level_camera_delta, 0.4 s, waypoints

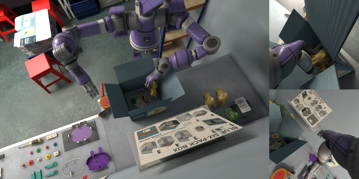R -316 782 317, 1 99 -17, 64 -14 -76, 96, tips 15 -36 106, 21 130 107, 4 130 109, -13 131 104. L 53 1091 438, 12 97 -22, 94 -3 34, 46, tips 16 -13 124, 20 -71 126, 3 -77 124, -13 -69 122. Base. Camera 2097, -7 94 34, 100 8 0

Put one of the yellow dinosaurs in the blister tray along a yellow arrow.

R500500500t500500500i500501500m500500500r500500499 L500511502500500500485t500478496i500512497m500506498r501503499
